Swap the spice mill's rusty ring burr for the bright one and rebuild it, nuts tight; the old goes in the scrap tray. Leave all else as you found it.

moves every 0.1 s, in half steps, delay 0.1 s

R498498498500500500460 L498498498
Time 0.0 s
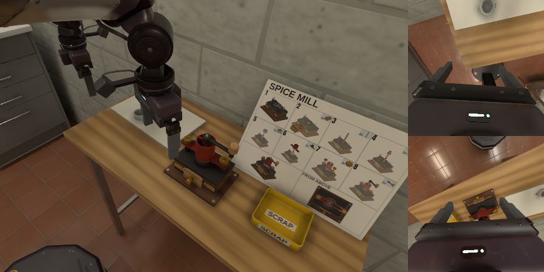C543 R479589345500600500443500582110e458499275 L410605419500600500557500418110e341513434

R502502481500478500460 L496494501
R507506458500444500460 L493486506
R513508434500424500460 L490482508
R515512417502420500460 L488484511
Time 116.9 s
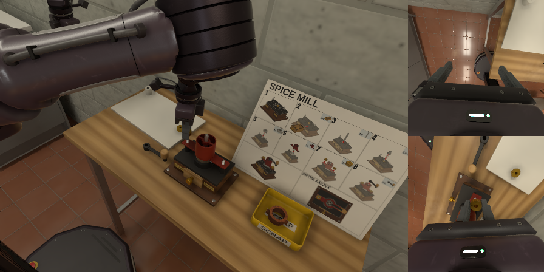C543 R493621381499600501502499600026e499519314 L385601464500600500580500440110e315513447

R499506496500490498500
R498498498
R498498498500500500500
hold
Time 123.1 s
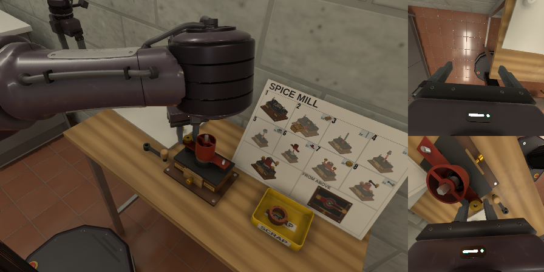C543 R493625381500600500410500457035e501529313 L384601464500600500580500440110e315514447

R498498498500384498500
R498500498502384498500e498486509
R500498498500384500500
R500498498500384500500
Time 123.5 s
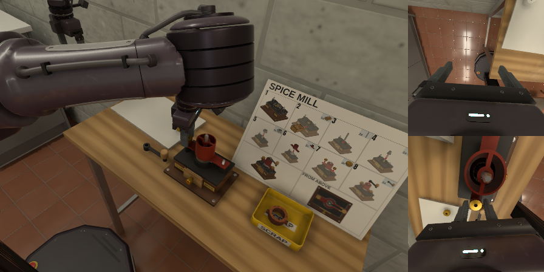C543 R493625381500600500477500403035e501525314 L385601464500600500580500440110e315513447

R498498498500384500500
R497500497500384500500
R498498498500384500500
R498498498500384500500e502510502
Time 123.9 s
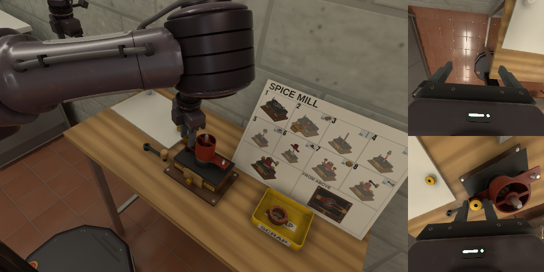C543 R493625381500600500570500429035e500523315 L385601464500600500580500440110e315513447

R500500498500384500500
R500500498500384500500
R500498498502384500500e499500504
R498498498500384500500
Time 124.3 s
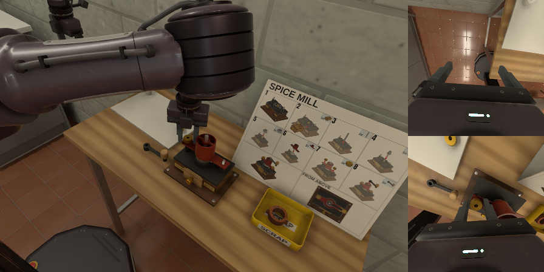C543 R493625381500600500599500511035e500524314 L385601464500600500580500440110e315513447

R498498498500392500483
R500498498500432500500
hold
hold
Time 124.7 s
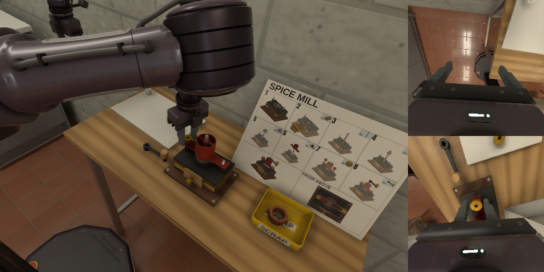C543 R493625381500600500574500567035e500523315 L384601464500600500580500440110e315513447

hold
hold
R498498498500508500500
R498498498500550500500
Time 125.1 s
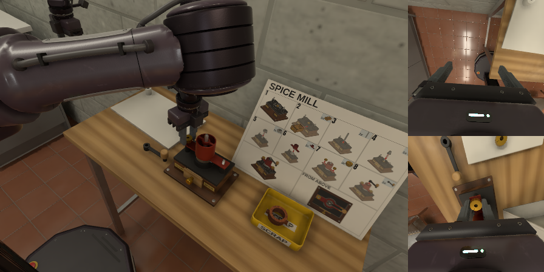C543 R493625381500600500574500567026e500523315 L385601464500600500580500440110e315513447

R498498498500594500500
R498498498500612500500
R498498498502616500500
R498498498502616500500e501510504
